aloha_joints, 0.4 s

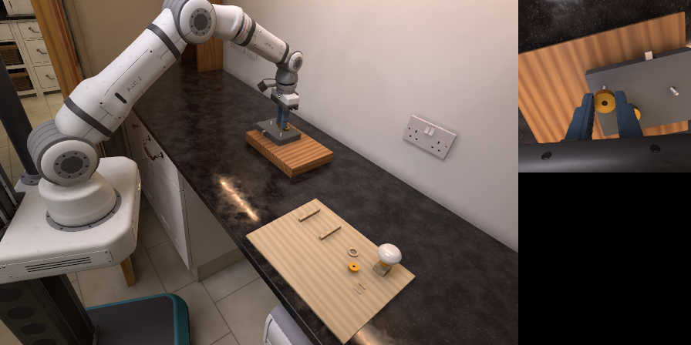R joints -26 48 71 0 62 -166, 658 292 122, 0 0 -100, -21 98 0, 22. Torso joints 578. Base. Camera 306 -626 631, 24 76 -60, 97 -25 7
[-0.454, 0.835, 1.231, -0.002, 1.076, -2.901, 0.20, 0.578, 0.000, 0.000, 0.000]

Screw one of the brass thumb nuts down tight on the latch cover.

[-0.453, 0.866, 1.230, -0.002, 1.045, -2.901, 0.01, 0.578, 0.000, 0.000, 0.000]
